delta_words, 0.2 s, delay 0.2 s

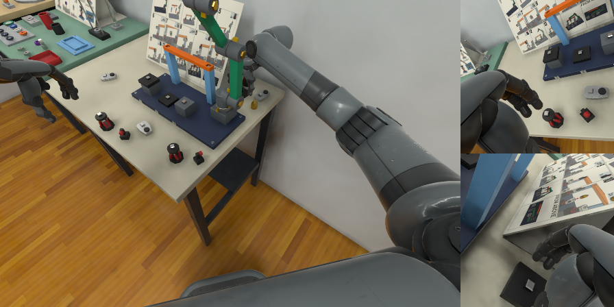R 42 483 651, 0 100 0, -71 0 70, 68, tips 17 5 124, 27 89 125, 6 89 125, -13 40 66. L -396 329 376, -1 100 -1, -9 -1 -100, 62, tips 17 -8 123, 27 -86 125, 6 -86 124, -13 -40 66. Base. Head -11 54. Camera 522, 0 81 58, 100 0 0

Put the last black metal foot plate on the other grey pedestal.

R left 4 down 25 away 4 tipaway 0 open 1t500500500i500500500m500500500r500501500 L open 1t500500500i500500500m500500500r500500500 B500500500
